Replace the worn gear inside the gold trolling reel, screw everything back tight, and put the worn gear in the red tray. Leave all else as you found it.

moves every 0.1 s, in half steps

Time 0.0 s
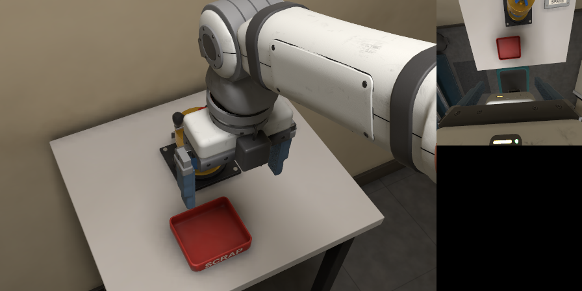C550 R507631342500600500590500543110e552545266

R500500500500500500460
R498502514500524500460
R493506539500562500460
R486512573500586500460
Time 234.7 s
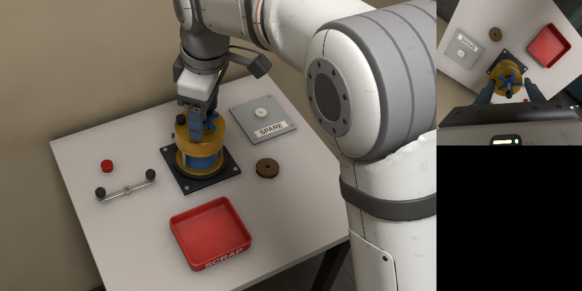C550 R497658394500600500468500405066e530561317

R501500498500382500500
R501500498500384500500
R500500500500384500500
R500500500500382500500
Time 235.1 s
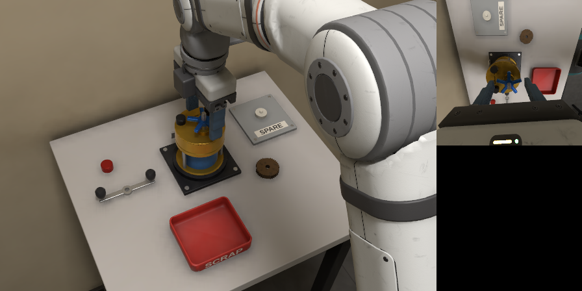C550 R497658394500600500552500414066e530560317

R500500500498382499500
R500498500498382499500
R500498500500382500500
R500500500500384500500
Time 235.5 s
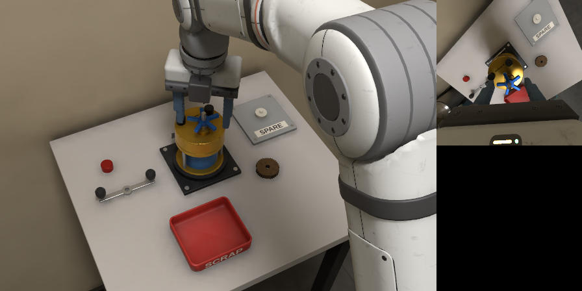C550 R497658394500600500600500496066e530561317

R500500500500384500500
R500500500500382500500
R502498501500382500500
R502498501500384500500
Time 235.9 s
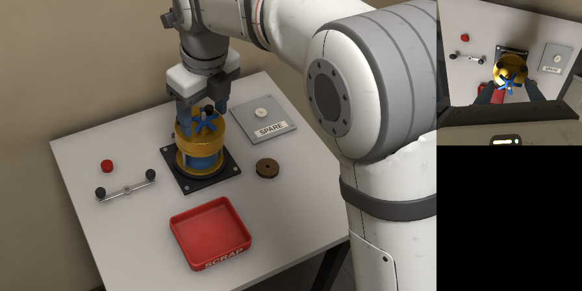C550 R497658394500600500575500566066e530561317

R500500500500384500500
R501500498500382500500
R501498498500382500500
R500498500500382500500
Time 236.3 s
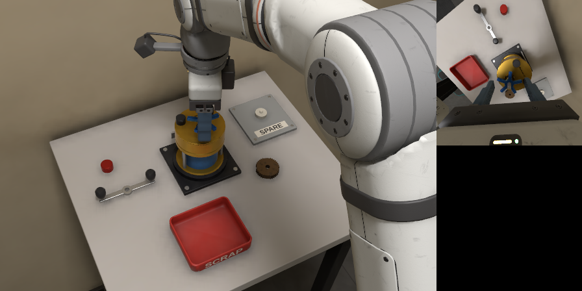C550 R498658394500600500487500599066e531560317

R500500500500384500500
R500500500500388500500
R500500500500406500500
R500500500500430500460
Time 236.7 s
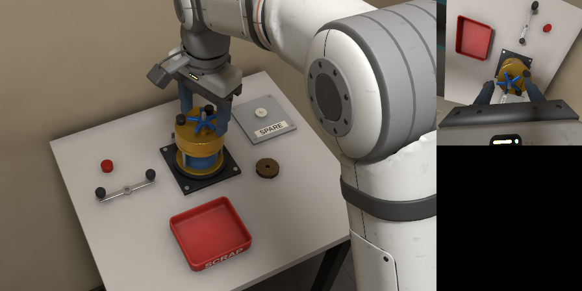C550 R497658394500600500424500565066e531560317

R500500500500462500460
R500498500500488500460
R500498500500500500460
R500498500500502500490
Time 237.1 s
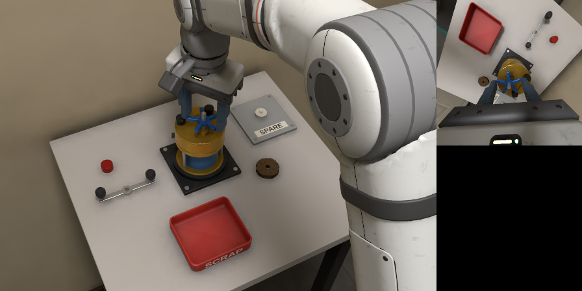C550 R497658394500600500411500545054e530561317

R500498500500500500490
R500500500500508500490
R500500500502548501490
R500500500500592500500
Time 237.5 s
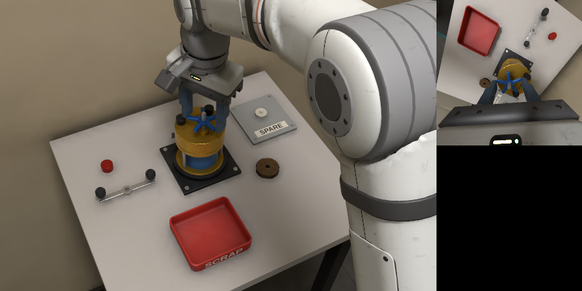C550 R497658394500600500414500551054e530560317

R500500500500612500500
R500500500502614501500
R500500500500614500500
R500500500500616500500
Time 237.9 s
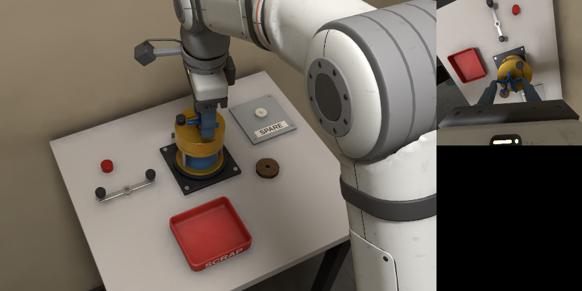C550 R497658394500600500488500599054e530561317

R500500500500616500500
R500500500500616500500
R500500500501616498500
R500500500501616498500
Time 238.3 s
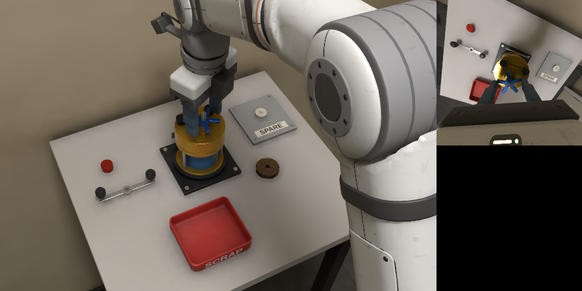C550 R497658394500600500568500573054e530561317

R500500500500616500500
R500500500503616499500
R500500500501616498500
R500500500500616500500
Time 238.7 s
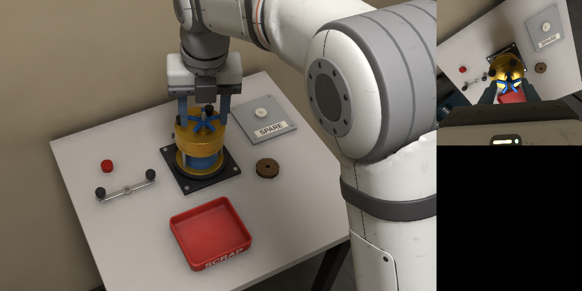C550 R497658394500600500600500496054e530561317

R500500500500616500500
R500500500501616498500
R500500500500616500500
R500500500500614500500
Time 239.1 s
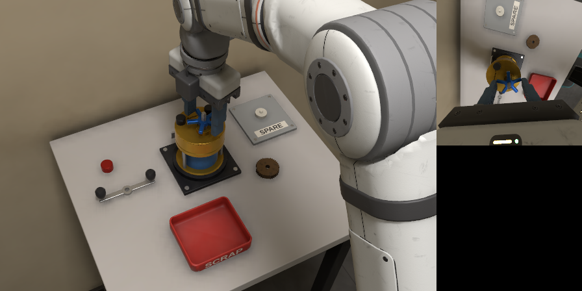C550 R497658394500600500562500422054e530561317

R500500500500602500500
R500500500500588500500
R500500500500574500500
R500500500500560500500
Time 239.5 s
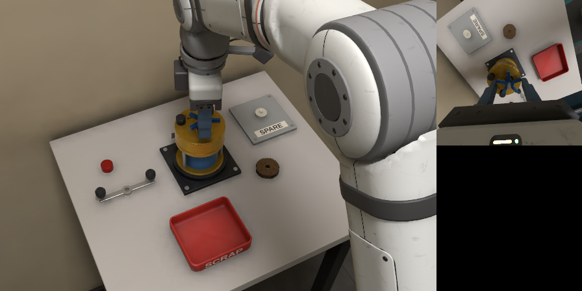C550 R497658394500600500500500400054e530561317

R500500500500536500500
hold
hold
R500500500500506500510
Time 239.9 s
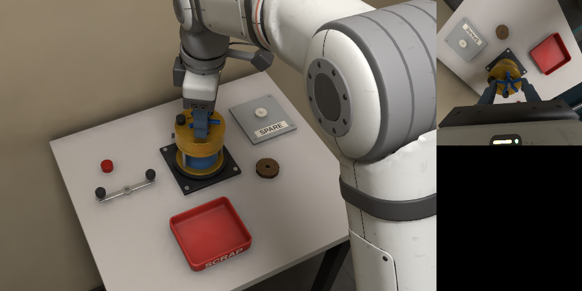C550 R497658394500600500487500401054e530561317

R500500500500504500509
R502500501500504500500
hold
R501498498500502500503
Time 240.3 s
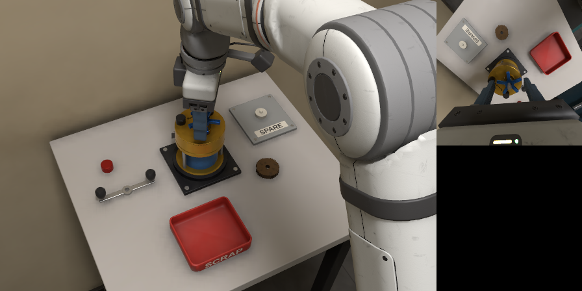C550 R497658394500600500485500401063e530561317

hold
R500494500
R500470500
R496446498500498500464
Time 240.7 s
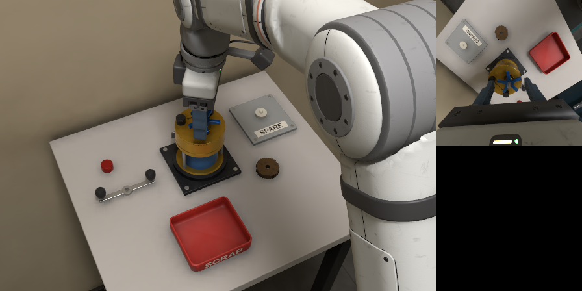C550 R497656394500600500484500401066e531560316

R476452489500486500500
R452482480500474500500
R422518468500468500500
R403546457500468500500
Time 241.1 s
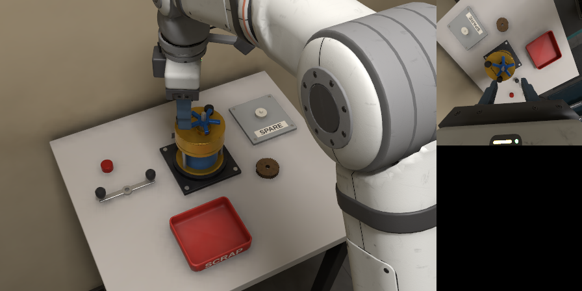C550 R488651390500600500500500400047e528559314

R394566453500468500500
R399574455500468500500
R423574466499468502500
R448572478499468502500
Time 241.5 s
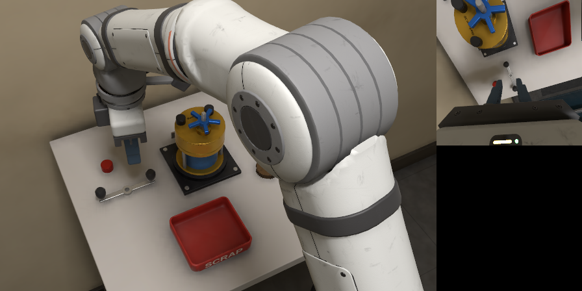C550 R469664382501600500521500402030e516565316

R476566489500468500500
R494558495500470500500
R500534500499482502500
hold
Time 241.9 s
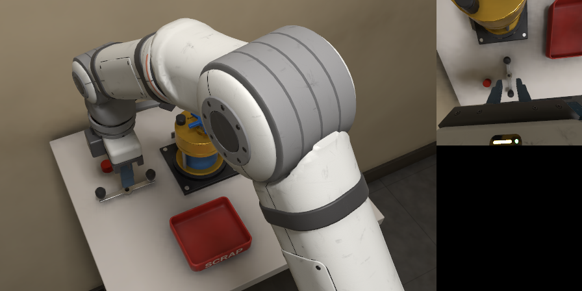C550 R464677380500600500542500409030e512569319

R500500500
R501500498500500500500
R500506500
R500534500
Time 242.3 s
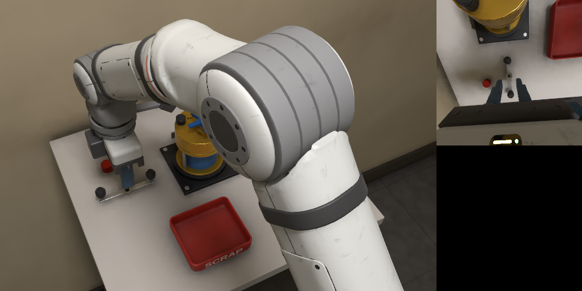C550 R464679380500600500543500410030e511569319

R502562501
R502554501
R501530498
R501510498
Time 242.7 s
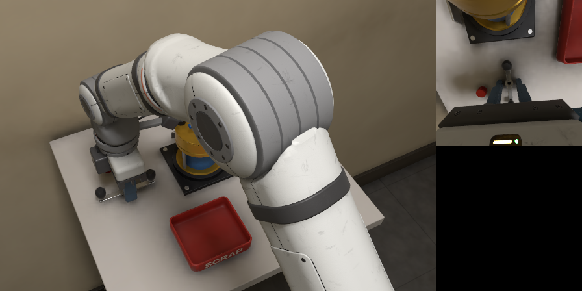C550 R464689380500600499543500410030e509573323

hold
hold
R500498500500500500470
hold
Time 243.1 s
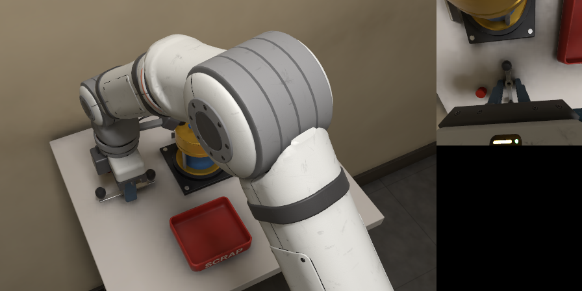C550 R464689380500600499543500410022e509573323

hold
hold
hold
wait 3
R500486500
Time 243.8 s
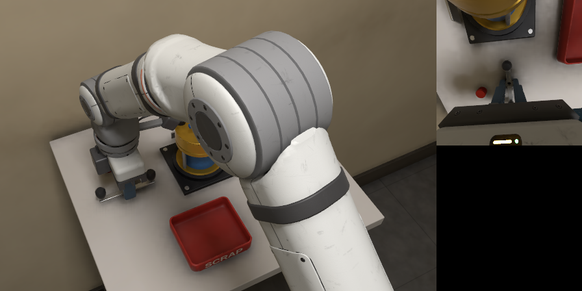C550 R464689380500600499543500410017e509573323

R500468500
R500436500
R504408502
R515386505500498500500
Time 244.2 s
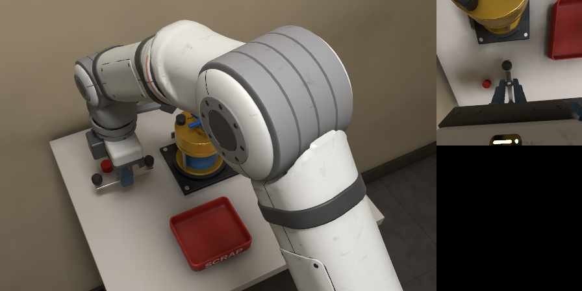C550 R464676380500600500543500410017e512568319

R532376513
R554382525
R579398535
R601426545
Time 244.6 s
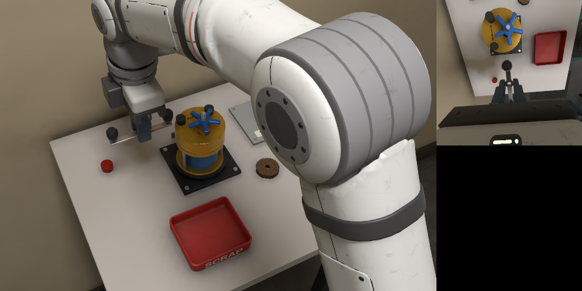C550 R473654384500600500544500410017e523560313

R612454548
R597492543
R573520532501498498500
R539528516
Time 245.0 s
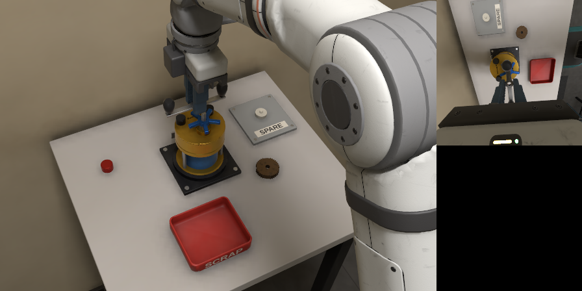C550 R496648393500600499545500410017e531559314

R513522506
R500512500
hold
hold
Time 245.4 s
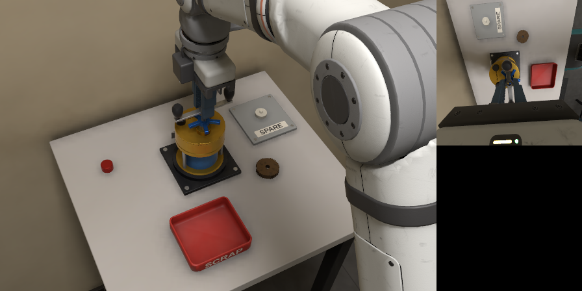C550 R497651394500600500545500411017e531559315

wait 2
R500502500
R500506500
R500510500
hold
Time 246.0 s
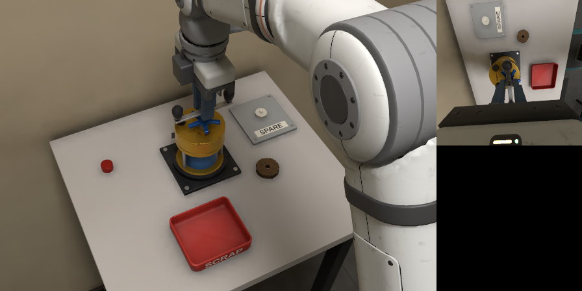C550 R497652394500600500545500411017e531559316

hold
hold
R500506500
R500514500
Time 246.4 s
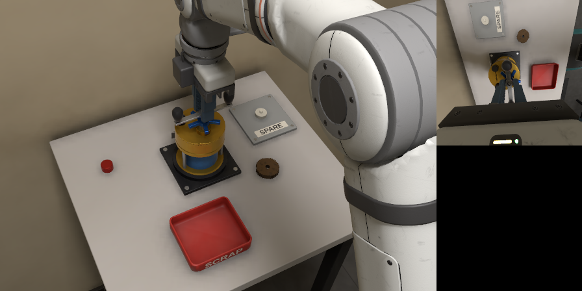C550 R497653394500600500545500411017e531560316

R500516500
R500514500
R500508500
hold
hold
R500500500500500500510
R500500500500500500513
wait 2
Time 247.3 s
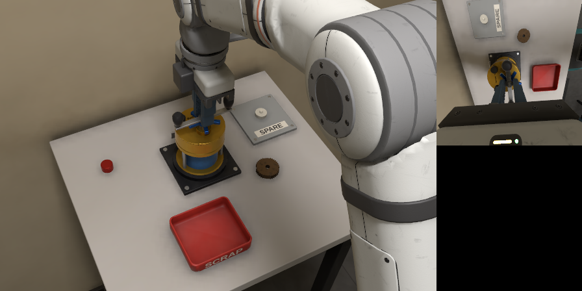C550 R497656394500600500545500411017e531560317

hold
hold
hold
hold
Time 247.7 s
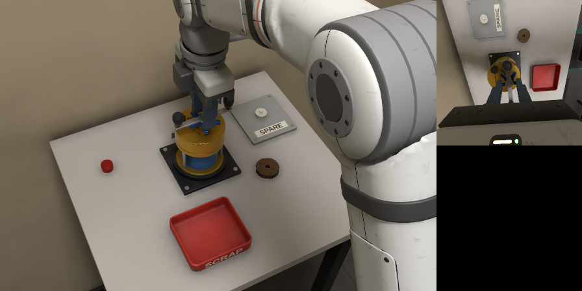C550 R497656394500600500545500411030e531560317

hold
R500492500
R500464500
R496434498500496500500
R473436496500472500503
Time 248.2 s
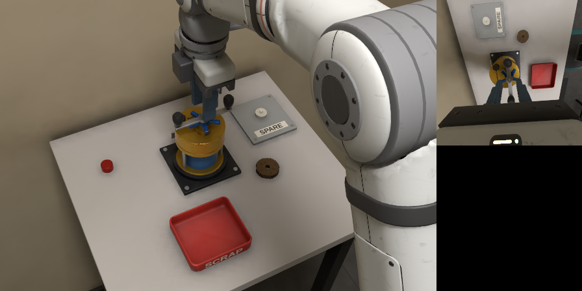C550 R497651394500600500545500411030e531559314

R442456497500448500500
R407482496500436500500
R385502495500432500500
R376528495500432500500
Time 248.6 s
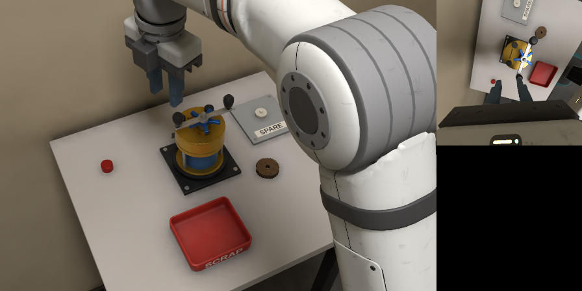C550 R479643393500600500579500439033e524562316

R383552496500434500500
R401576496499434502500
R420596496499434502500
R446612497500434500500
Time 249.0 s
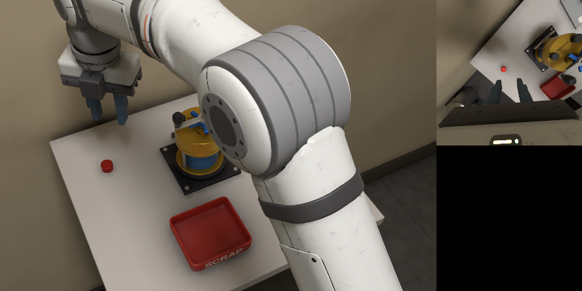C550 R459656393500600500598500479033e510572323

R470614499500432500500
R489594499501432503500
R498566499501438503500
R501532498500462500500
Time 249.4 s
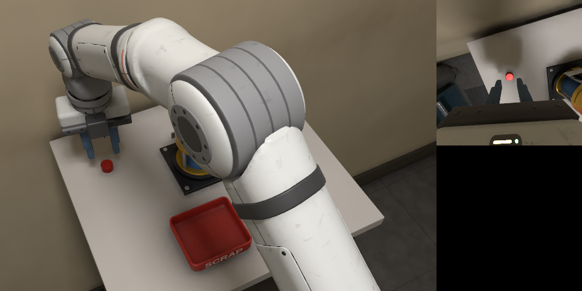C550 R453679393500600500594500533033e505580327

R502512501500486500500
R502500501
hold
hold
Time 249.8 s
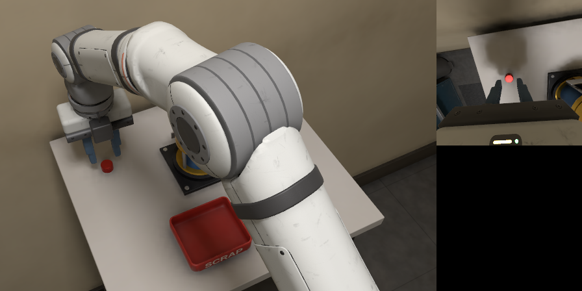C550 R453680393500600500592500539033e505580328

hold
R500526500
R501548498
R500544500
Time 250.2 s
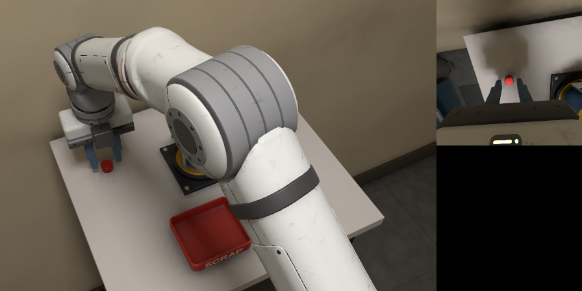C550 R453686393500600500592500539033e504582329

R500524500
R500510500
hold
hold
R501498498500500500467
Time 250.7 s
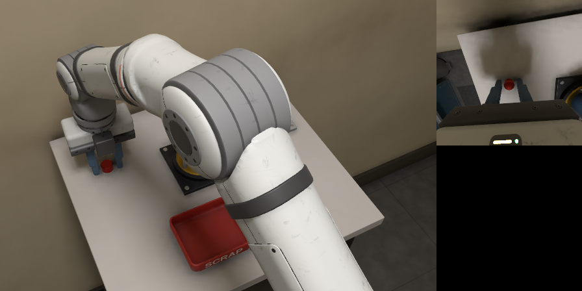C550 R453689393500600500592500539033e503584330

hold
hold
hold
R500500500
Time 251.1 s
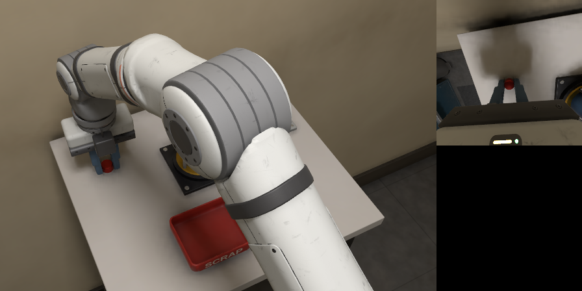C550 R453689393500600500592500539021e503584330

hold
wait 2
R500486500
R500470500500492500500
R502450501500454500500
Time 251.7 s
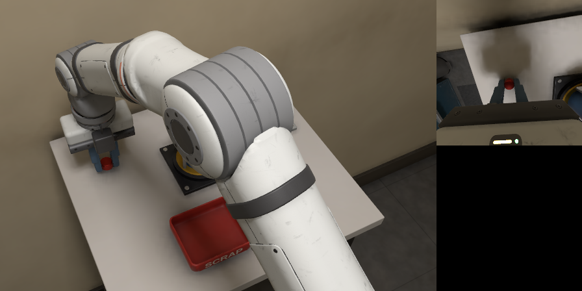C550 R453687393500600500592500540021e503582329

R506436505500412500500
R518418513500390500500
R532408521500386500500
R546410528500386500500
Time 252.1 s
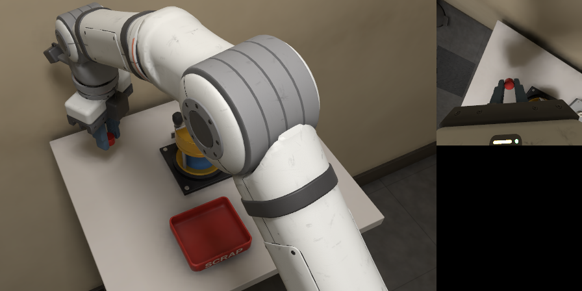C550 R457669395499600500540500592021e508576326

R558418532499386497500
R570428530501386498500
R579436526500386500500
R590448511500386500500
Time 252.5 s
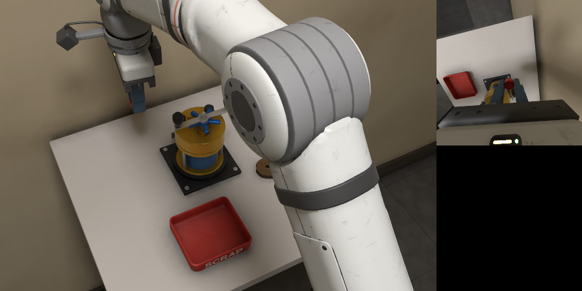C550 R472653401500600500458500591021e518570325

R595458496501386498500
R592470477501386498500
R586484467498386499500
R567502470498386499500
